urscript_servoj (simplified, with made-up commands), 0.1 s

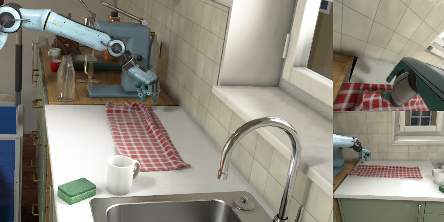R joints -78 22 1 82 -10 30 23, 420 807 74, -5 16 -99, 45 88 12, 15, tips 18 33 148, 18 78 149, 8 52 88, -12 48 78, -25 46 71. Camera 2249 284 711, -89 30 -34, 28 95 11
servoj([-1.3540, 0.3835, 0.0259, 1.4297, -0.1752, 0.5264, 0.4085])
rq_move(222)
set_thumb([0.018, 0.033, 0.148])
set_index([0.018, 0.078, 0.149])
set_middle([0.008, 0.052, 0.088])
set_ring([-0.012, 0.048, 0.078])
set_little([-0.025, 0.046, 0.071])

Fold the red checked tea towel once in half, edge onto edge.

servoj([-1.3663, 0.4430, 0.0025, 1.3357, -0.2991, 0.7028, 0.6702])
set_thumb([0.018, 0.032, 0.148])
set_index([0.018, 0.079, 0.149])
